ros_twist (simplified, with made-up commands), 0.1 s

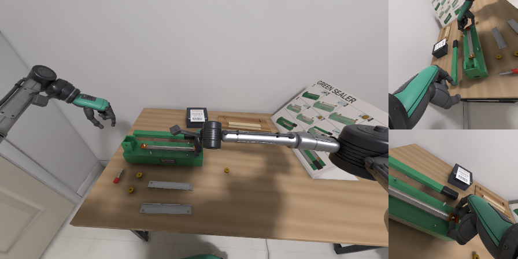R 501 -97 67, 6 14 -99, 96 -27 2, 9, tips 17 30 106, 18 63 108, 7 45 63, -10 43 56, -22 42 51. L 621 262 144, -1 0 -100, -20 98 0, 14, tips 15 -26 124, 15 -67 125, 6 -43 74, -10 -40 66, -21 -39 59. Base. Head -10 33. Camera 149 -15 490, 74 -15 -66, -17 -98 2

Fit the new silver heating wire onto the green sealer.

right_twist: {linear: {x: -0.003, y: 0.003, z: -0.006}, angular: {x: 0.00, y: 0.00, z: 0.00}}
right_gripper: {position: 0.000}
right_thumb: {thumb_x: 0.000, thumb_y: 0.000, thumb_z: 0.000}
right_index: {index_x: 0.000, index_y: 0.000, index_z: 0.000}
right_middle: {middle_x: 0.000, middle_y: 0.000, middle_z: 0.000}
right_ring: {ring_x: 0.000, ring_y: 0.000, ring_z: 0.000}
right_little: {little_x: 0.000, little_y: 0.000, little_z: 0.000}
left_twist: {linear: {x: 0.000, y: 0.000, z: 0.000}, angular: {x: 0.00, y: 0.00, z: 0.00}}
left_gripper: {position: 0.014}
left_thumb: {thumb_x: 0.000, thumb_y: 0.000, thumb_z: 0.000}
left_index: {index_x: 0.000, index_y: 0.000, index_z: 0.000}
left_middle: {middle_x: 0.000, middle_y: 0.000, middle_z: 0.000}
left_ring: {ring_x: 0.000, ring_y: 0.000, ring_z: 0.000}
left_little: {little_x: 0.000, little_y: 0.000, little_z: 0.000}
cmd_vel: {linear: {x: 0.000, y: 0.000}, angular: {z: 0.00}}
head: {pan: 0.00, tilt: 0.00}
